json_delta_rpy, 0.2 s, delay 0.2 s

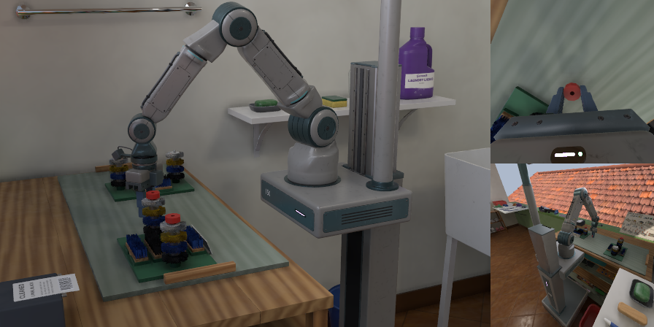R 545 -31 933, 1 -1 -100, -73 -68 0, 31. Base. Camera 897 1450 1465, -38 -89 -26, -92 40 -2

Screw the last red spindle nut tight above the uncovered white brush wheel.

{"arm": {"position": {"x": -18.9, "y": -31.2, "z": 14.1}, "rotation": {"roll": -0.3, "pitch": 0.4, "yaw": 14.8}, "grip": 0.19}}
